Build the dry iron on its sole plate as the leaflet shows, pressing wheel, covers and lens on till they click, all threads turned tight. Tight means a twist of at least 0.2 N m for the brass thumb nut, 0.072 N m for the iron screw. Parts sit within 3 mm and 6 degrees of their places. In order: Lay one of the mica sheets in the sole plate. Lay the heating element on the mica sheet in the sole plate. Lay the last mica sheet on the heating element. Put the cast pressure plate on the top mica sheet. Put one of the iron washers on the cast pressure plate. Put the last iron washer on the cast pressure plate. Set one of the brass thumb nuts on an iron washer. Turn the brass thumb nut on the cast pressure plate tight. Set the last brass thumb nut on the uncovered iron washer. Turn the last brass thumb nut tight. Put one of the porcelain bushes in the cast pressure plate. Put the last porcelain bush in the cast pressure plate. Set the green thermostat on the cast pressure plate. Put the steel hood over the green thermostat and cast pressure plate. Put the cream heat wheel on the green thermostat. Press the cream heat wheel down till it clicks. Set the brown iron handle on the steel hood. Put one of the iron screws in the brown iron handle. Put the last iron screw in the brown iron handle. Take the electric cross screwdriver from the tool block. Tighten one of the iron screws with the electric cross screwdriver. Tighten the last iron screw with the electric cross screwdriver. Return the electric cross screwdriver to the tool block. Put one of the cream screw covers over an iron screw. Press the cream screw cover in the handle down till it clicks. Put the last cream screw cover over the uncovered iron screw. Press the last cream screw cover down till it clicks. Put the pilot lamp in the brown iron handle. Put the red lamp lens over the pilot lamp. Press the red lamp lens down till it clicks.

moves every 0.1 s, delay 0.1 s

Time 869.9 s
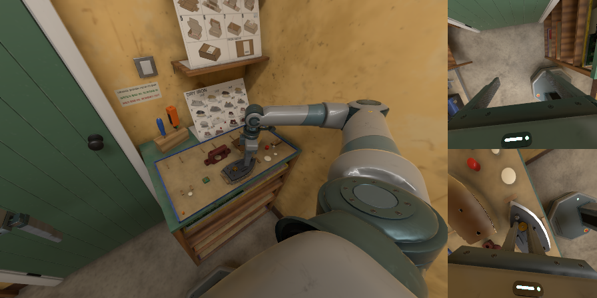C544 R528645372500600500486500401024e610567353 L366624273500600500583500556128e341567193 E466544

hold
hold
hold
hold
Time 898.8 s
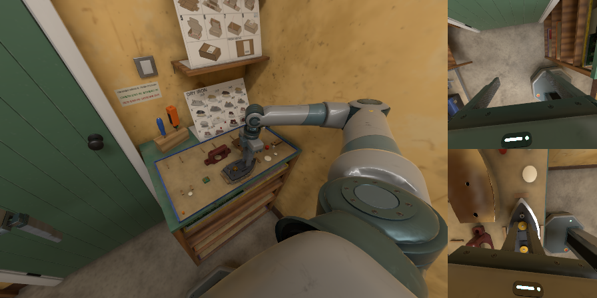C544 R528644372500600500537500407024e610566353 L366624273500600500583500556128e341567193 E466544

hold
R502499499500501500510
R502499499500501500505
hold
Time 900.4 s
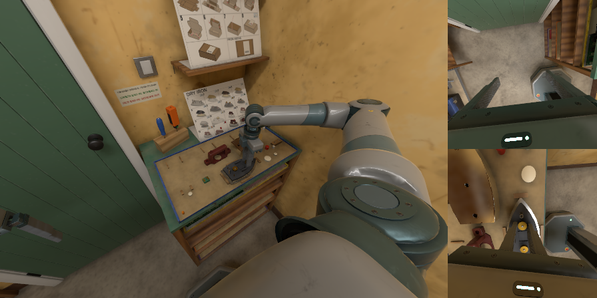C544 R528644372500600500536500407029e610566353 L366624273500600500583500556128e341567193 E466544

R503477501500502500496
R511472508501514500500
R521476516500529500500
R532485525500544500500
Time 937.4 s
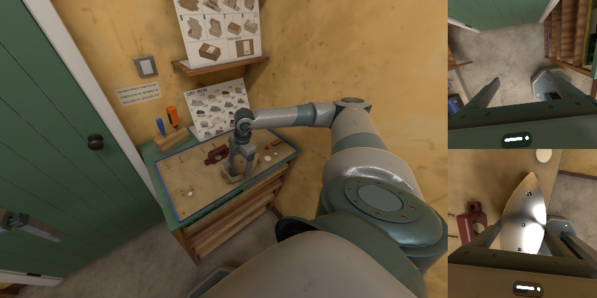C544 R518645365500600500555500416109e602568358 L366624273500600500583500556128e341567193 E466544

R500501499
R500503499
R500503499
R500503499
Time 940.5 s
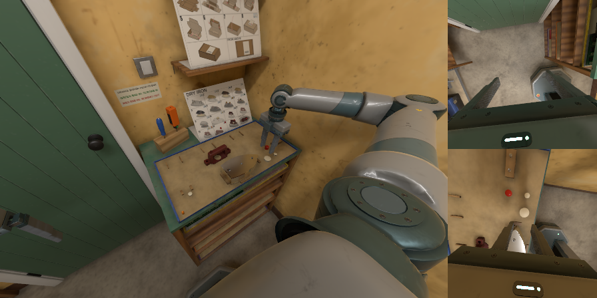C544 R554632383499600499555500417048e626557339 L366624274500600500583500556128e341567193 E466544

R506531502
R502523500
R501512499
hold
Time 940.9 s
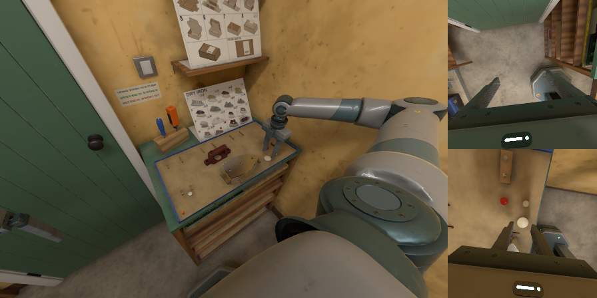C544 R558642385500600499555500417048e627558338 L366624274500600500583500556128e341567193 E466544

R500501498
hold
hold
hold
hold
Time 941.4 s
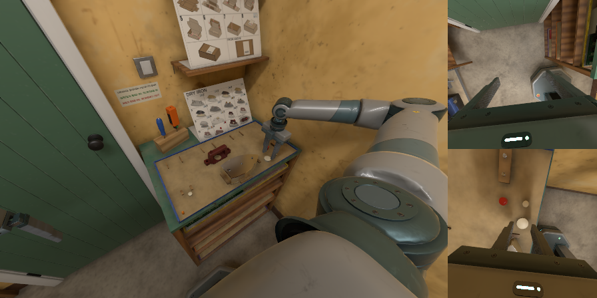C544 R558644385500600500555500417048e627559338 L366624274500600500583500556128e341567193 E466544

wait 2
R500509499
R501518499
R501523499
R500520499
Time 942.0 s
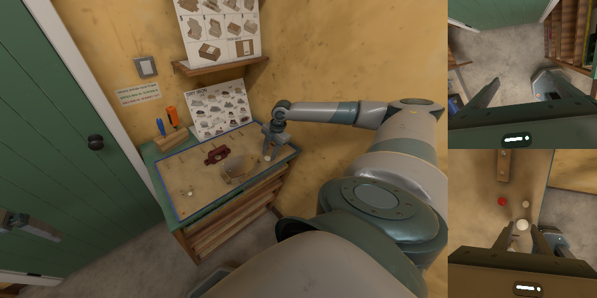C544 R558648385500600500555500417048e627559339 L366624274500600500583500556128e341567193 E466544

R500513499
R500506499501500500476
hold
R500499499
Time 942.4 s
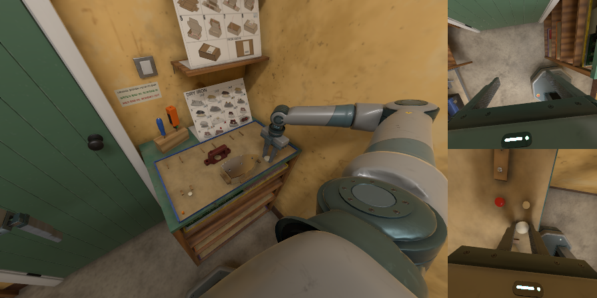C544 R558652385500600500555500417035e626560339 L366624274500600500583500556128e341567193 E466544

hold
hold
R500485499
R498471498
R488459493
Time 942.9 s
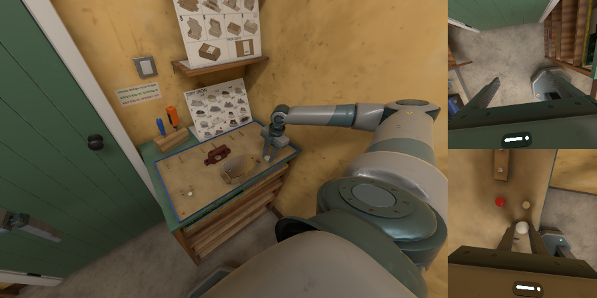C544 R558650385500600500555500417035e626560339 L366624273500600500583500556128e341567193 E466544

R475456486
R455465476e481500521
R438476469
R428486465
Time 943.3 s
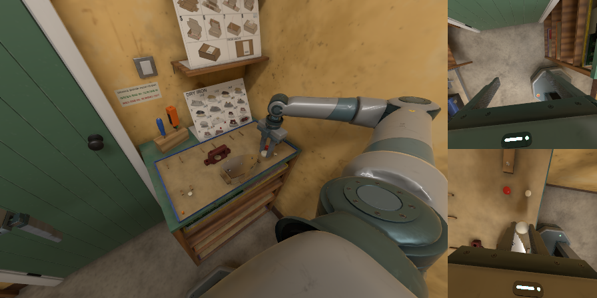C544 R548638380500600501555501417035e625559340 L366624274500600500583500556128e340567193 E466544

R427490464
R435491466
R446493471e454505532
R462496479e465503523
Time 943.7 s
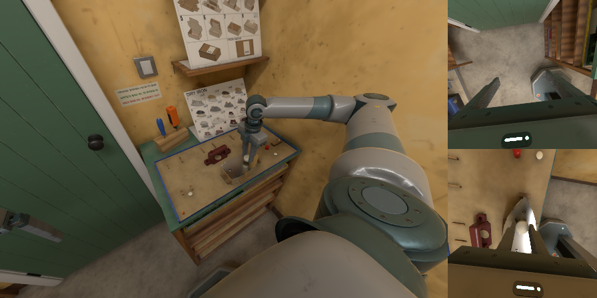C544 R525634369501600501555500417035e611562353 L366624273500600500583500556128e341567193 E466544

R476500486e478503514
R488501493
hold
hold
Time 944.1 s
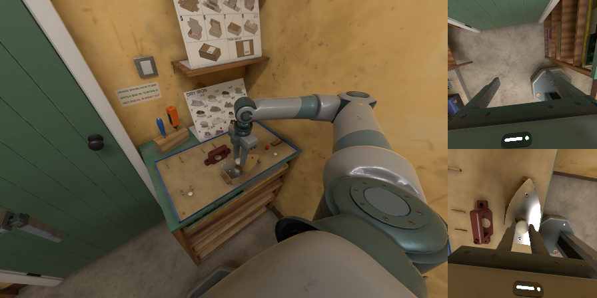C544 R517634365500600500555500417035e602563359 L366624273500600500583500556128e341567193 E466544

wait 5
R501499500
hold
hold
R501499499
hold
hold
hold
hold
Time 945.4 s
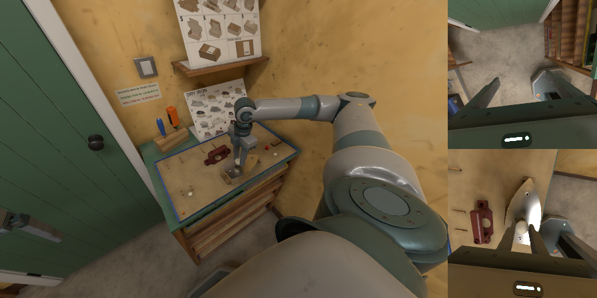C544 R517635365500600500555500417035e602563359 L366624273500600500583500556128e341567193 E466544

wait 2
R507502503
R513505507
R513508507
R509508504
R504506501
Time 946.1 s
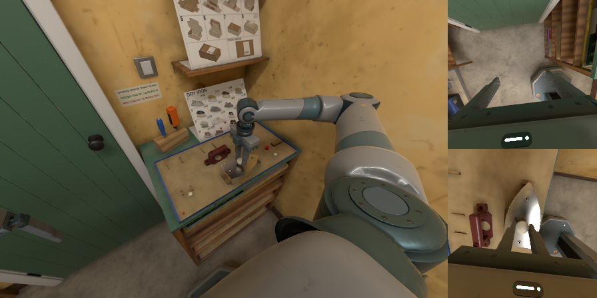C544 R520636367500600500555500417035e605564357 L366624273500600500583500556128e341567193 E466544

R501504500
R500503500
R500503499
R500503499
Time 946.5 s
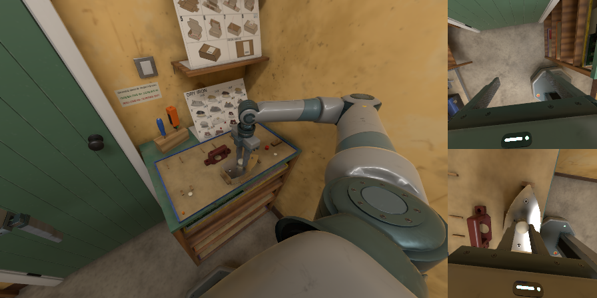C544 R521638367500600500555500417035e605564357 L366625273500600500583500556128e341567193 E466544

R501503499
R501503499
R501503499
hold
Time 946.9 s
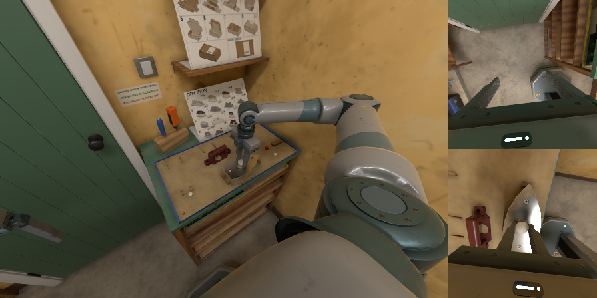C544 R521639367500600500555500417035e605565357 L366624273500600500583500556128e341567193 E466544

R500500499
hold
hold
R500500499500500500510
R500500499500500500506
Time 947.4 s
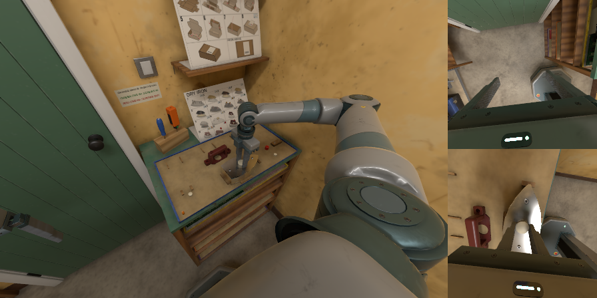C544 R521640367500600500555500417035e605565357 L366624273500600500583500556128e341567193 E466544

hold
hold
R501496499
R501492499
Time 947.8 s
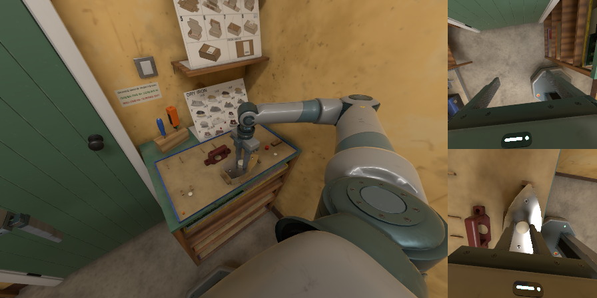C544 R521640367500600500555500417041e605565357 L366624273500600500583500556128e341567193 E466544

R501488499
R500487499
R500489500
hold
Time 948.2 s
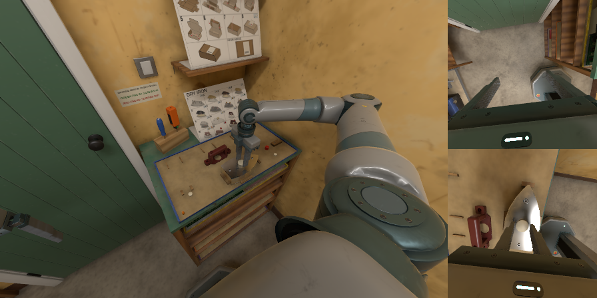C544 R521637367500600500555500417041e605564357 L366624273500600500583500556128e341567193 E466544

R501497499500500500472
R501501499
R501503499
R500504499
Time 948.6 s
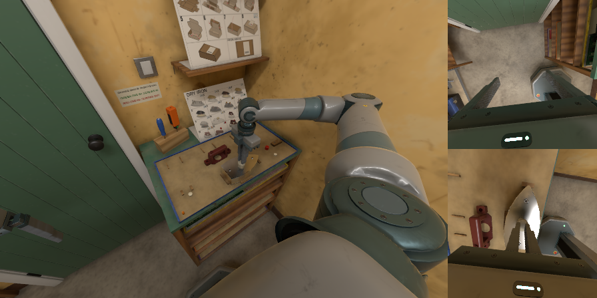C544 R521636367500600500555500417013e605564357 L366624273500600500583500556128e341567193 E466544

R500504499
R500504499
R501503499
hold
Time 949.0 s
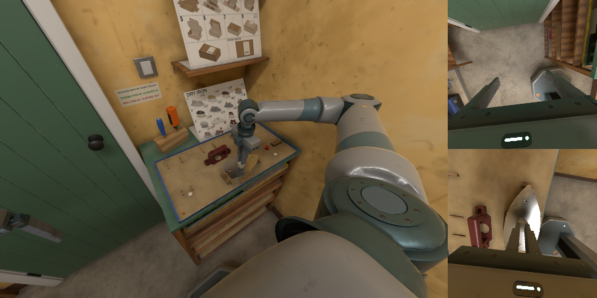C544 R521638367500600500555500417013e605564357 L366624273500600500583500556128e341567193 E466544

hold
R500503499
R500505499
R500508499
R501511499
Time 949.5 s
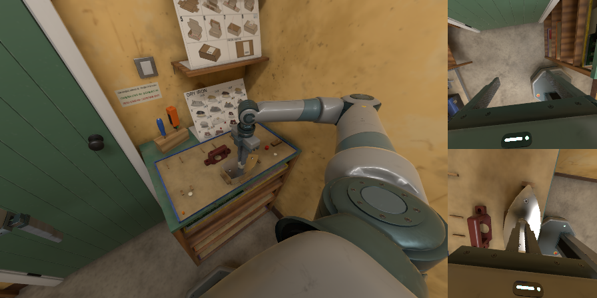C544 R521638367500600501555500417013e605564357 L366625274500600500583500556128e341567193 E466544

R501516499
R501519499
R501520499
hold
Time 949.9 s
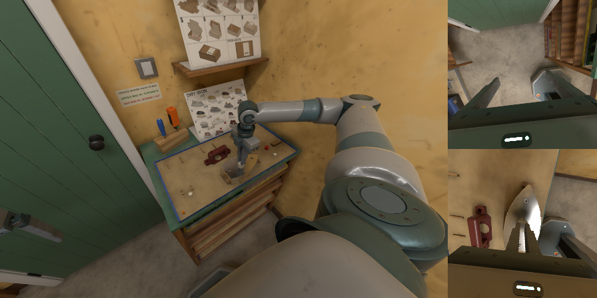C544 R521638369500600501555501417013e605565358 L366625274500600500583500556128e341568194 E466544

hold
R501519499
R501514499
R501508499
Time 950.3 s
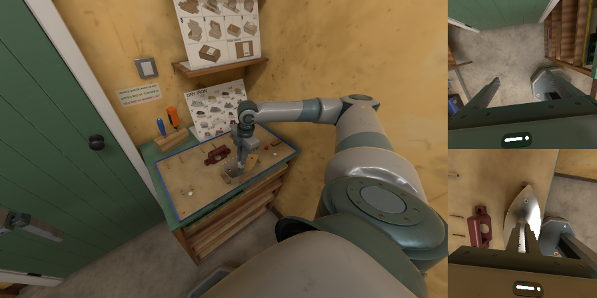C544 R520638369500600501555501417013e604565359 L366625274500600500583500556128e341568195 E466544

R501504499
R501501499
hold
hold
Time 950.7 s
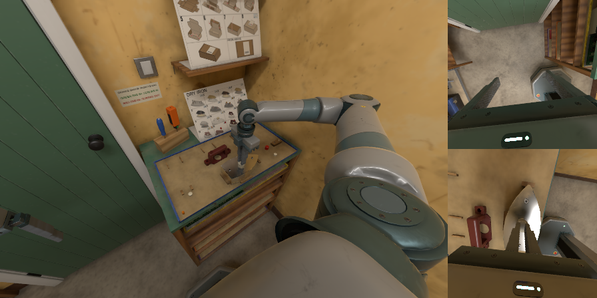C544 R521638367500600500555500417013e605565357 L366624274500600500583500556128e341567193 E466544

hold
hold
R500501499
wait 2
R500499499
R500498499500502500538
R496497502500513500500
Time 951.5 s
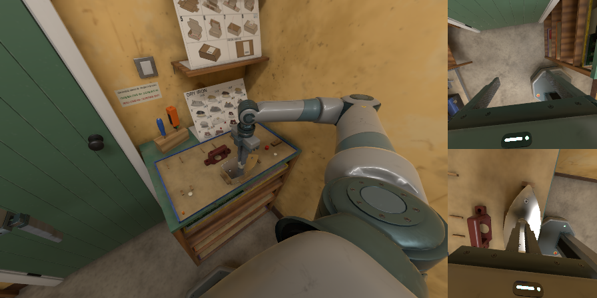C544 R521638367500600500555500417013e605565357 L366624274500600500583500556128e341567193 E466544

R492495506500526500500
R486494510500542500500e485499510
R483494512500553500500
R480493513500560500500
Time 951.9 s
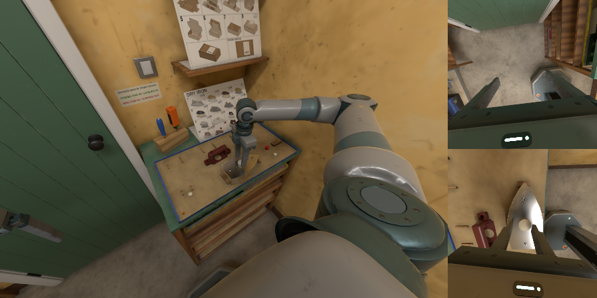C544 R518637369500600500533500406051e603565358 L366624273500600500583500556128e341567193 E466544

R480493514500562500500
R479493514500563500500
R480493514500563500500e478502511
R480493515501563500500e477500511
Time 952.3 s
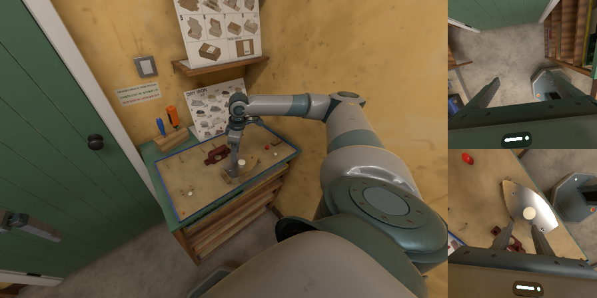C544 R512634374500600500465500406051e596565362 L366624273500600500583500556128e341567193 E466544

R480493514501563500500e478501510
R480493514501563500500e477501510
R479492514500564500500e476501510
R479492515500564500500
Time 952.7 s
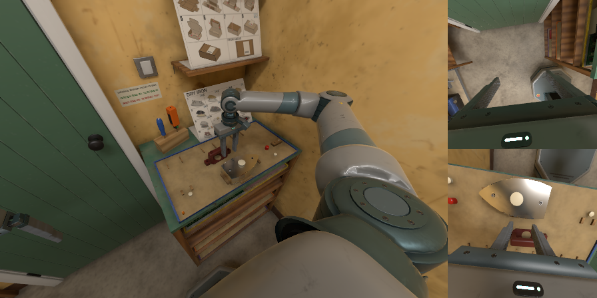C544 R505633379500600500412500453051e589565365 L366624273500600500583500556128e341567193 E466544

R479492515500563500500
R480493514501563500500
R481493514501562500500
R482495513501559500500e478499507
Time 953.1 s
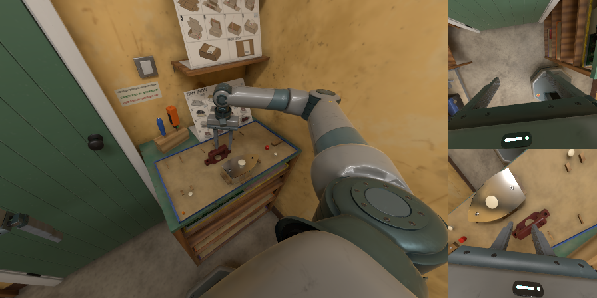C544 R498630384501600499403501524051e581565368 L366624273500600500583500556128e341567193 E466544

R484497511501553501500e480499506
R489502508501536501500e486501504
R494507504
R498507501
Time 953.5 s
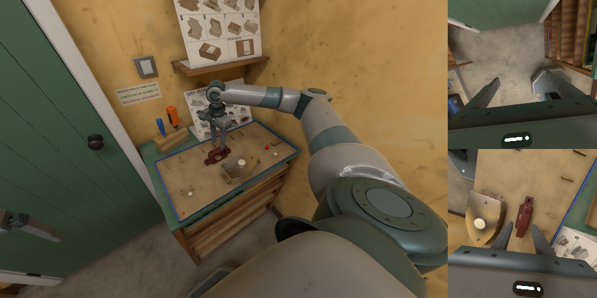C544 R492629388501600500434500575051e576565370 L366624273500600500583500556128e341567193 E466544

R500504500500502500500
R501501499
hold
hold
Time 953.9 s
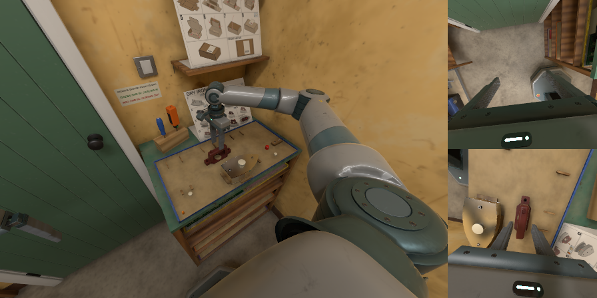C544 R492631389500600500439500579051e575566370 L366624273500600500583500556128e341567193 E466544

R501507499500500500492
R501515499500501500500
R501521499
R500522500
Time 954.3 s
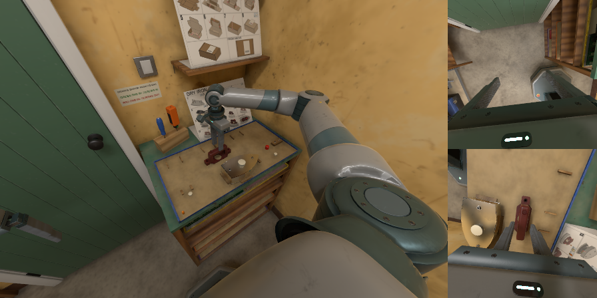C544 R492634388501600500439501580043e575567370 L366624273500600500583500556128e341567193 E466544

R500519500
R501517499
R501511499
R501506499501500501475
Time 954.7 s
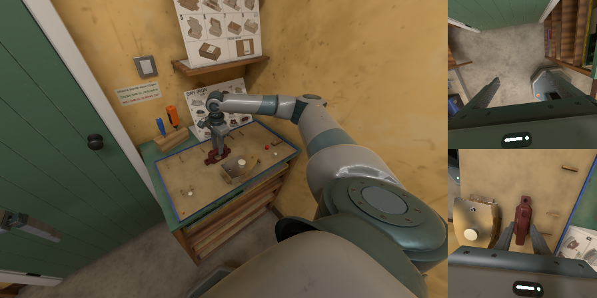C544 R492640388501600500440501580043e575570370 L366624273500600500583500556128e341567193 E466544

hold
R501499499
R501498499500500500500
hold
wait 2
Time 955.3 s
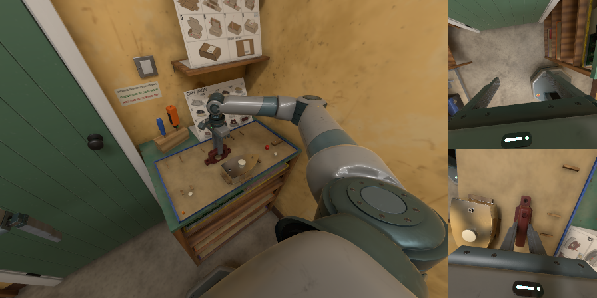C544 R492641388500600500440500580027e575571369 L366624273500600500583500556128e341567193 E466544

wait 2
R500485499
R500471499500499500500
R502457499500495500500
R504452498500488500500
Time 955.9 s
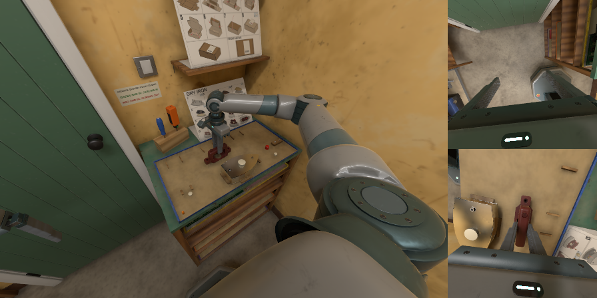C544 R492638388500600500440500580027e575570369 L366624273500600500583500556128e341567193 E466544

R508461496500471500500e503480501
R511474495500455500500
R514488493500442500500
R515495493500437500500
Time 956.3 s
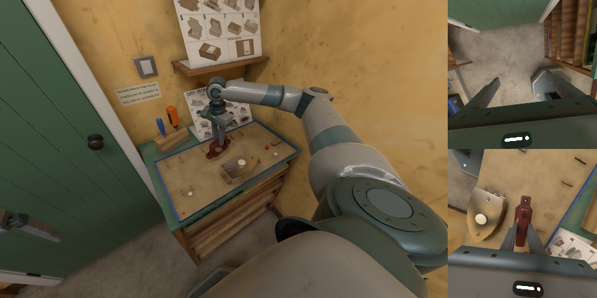C544 R494625388500600500420500560027e577564370 L366624273500600500583500556128e341567193 E466544

R516497493500436500500
R516498492500435499500
R516498493500436499500e513495496
R515498492500435499500
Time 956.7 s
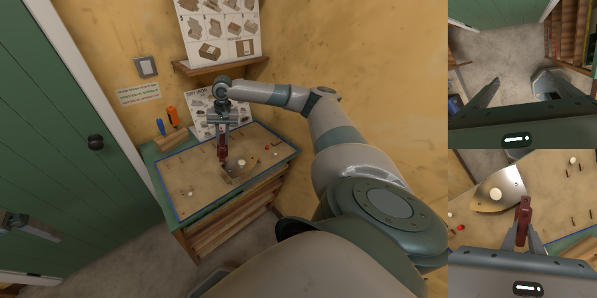C544 R498624386500600500400500492027e582563368 L366624273500600500583500556128e341567193 E466544

R515498493500435500500
R516498492500435500500
R516498493500435500500
R516497493500435500500
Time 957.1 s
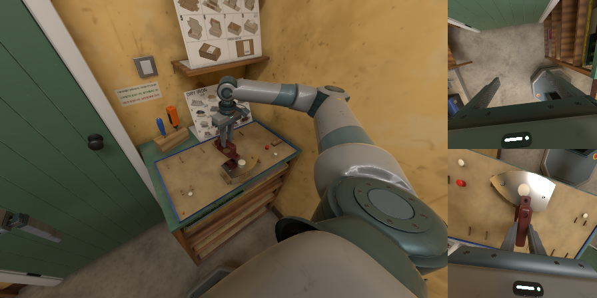C544 R503624383500600500432500426027e587562366 L366624273500600500583500556128e341567193 E466544

R515498493500435499500
R515498493500436499500e512497495
R515498493500439500500e511494495
R513498493500445500500
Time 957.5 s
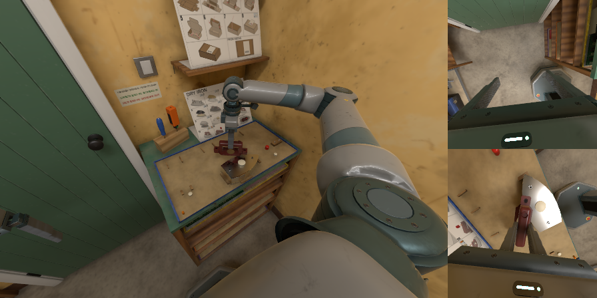C544 R508623381500600500500500400027e592562364 L366624273500600500583500556128e341567193 E466544

R510500494500459500500
R506501496500473500500
R504502498500486500500
R502501499
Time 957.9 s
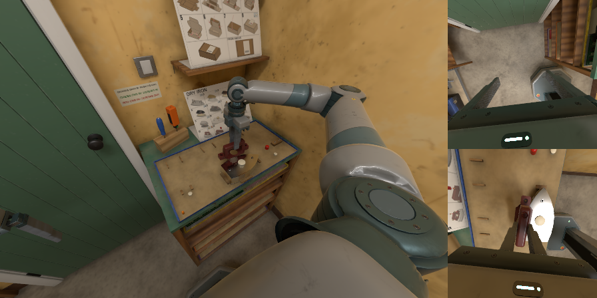C544 R512623380500600500550500414027e595560363 L366624273500600500583500556128e341567193 E466544

hold
hold
hold
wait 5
R506499490
